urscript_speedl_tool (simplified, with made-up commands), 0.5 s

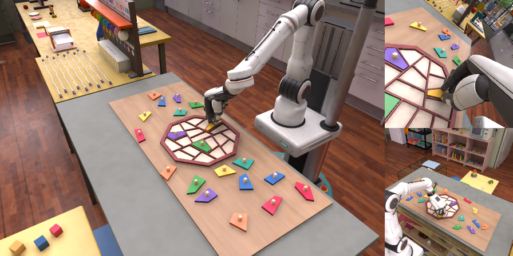R 84 747 1050, 1 100 0, -48 1 88, 3, tips 22 53 177, 34 78 179, 9 78 178, -14 58 86, -30 57 78. Base. Camera 797, -1 60 80, 100 1 0

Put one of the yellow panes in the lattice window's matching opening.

speedl(in_tool([0.001, -0.001, 0.006, 0.00, 0.00, 0.00]), a=5)
rq_move(253)
set_thumb([0.001, -0.007, 0.002])
set_index([0.002, 0.003, 0.003])
set_middle([0.000, 0.000, 0.002])
set_ring([0.000, 0.000, 0.000])
set_little([0.000, 0.000, 0.000])
set_base([0.000, 0.000, 0.000])
